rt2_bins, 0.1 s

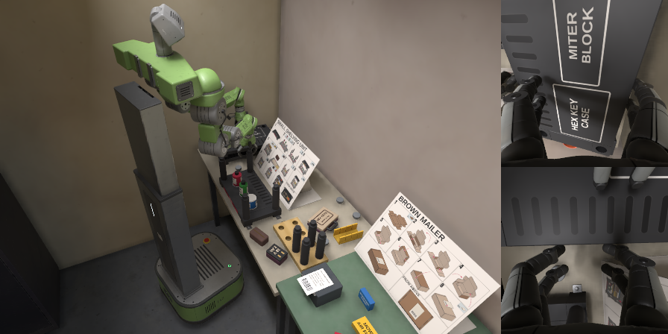R 494 124 807, 8 28 -96, 95 -32 -1, 55, tips 19 -36 147, 18 35 147, -18 35 146, -18 -35 146. L 581 269 832, -5 -16 -99, 31 94 -16, 126, tips 18 76 145, 18 -72 147, -18 -72 147, -18 76 145. Base. Camera -517 -1230 2022, 48 62 -62, 78 -63 -3

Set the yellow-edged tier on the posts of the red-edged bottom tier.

0 128 128 128 128 128 128 143 128 128 128 128 128 127 128 128 128 128 128 128 128 128 128 128 128 128 20 128 127 129 128 128 128 128 128 128 128 127 129 128 128 128
